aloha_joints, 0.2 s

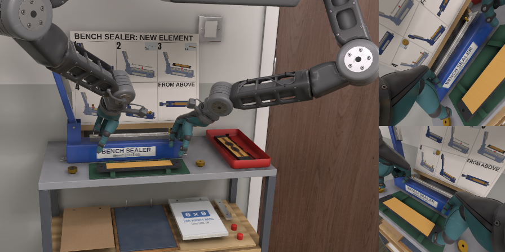R joints -35 14 -51 106 -48 -35 69, 149 73 68, 0 34 -94, 98 19 7, 37, tips 15 11 124, 15 82 126, 6 44 75, -10 40 66. L joints -53 41 -23 124 136 52 -123, 174 291 78, 2 37 -93, -99 13 3, 37, tips 15 -11 125, 15 -82 126, 6 -44 74, -10 -40 66. Torso joints 566. Base. Camera -1015 331 504, 93 -23 -29, -23 -97 4
[-0.919, 0.709, -0.403, 2.163, 2.365, 0.901, -2.152, 0.39, 0.015, -0.011, 0.125, 0.015, -0.082, 0.126, 0.006, -0.044, 0.074, -0.010, -0.040, 0.066, -0.608, 0.246, -0.897, 1.846, -0.839, -0.613, 1.201, 0.38, 0.015, 0.011, 0.124, 0.015, 0.082, 0.126, 0.006, 0.044, 0.075, -0.010, 0.040, 0.066, 0.566, 0.000, 0.000, 0.000]

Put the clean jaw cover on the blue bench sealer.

[-0.950, 0.611, -0.414, 2.092, 2.215, 0.899, -2.020, 0.39, 0.015, -0.011, 0.125, 0.015, -0.082, 0.126, 0.006, -0.044, 0.074, -0.010, -0.040, 0.066, -0.635, 0.199, -0.888, 1.797, -0.949, -0.650, 1.378, 0.38, 0.015, 0.011, 0.124, 0.015, 0.082, 0.126, 0.006, 0.044, 0.075, -0.010, 0.040, 0.066, 0.566, 0.000, 0.000, 0.000]
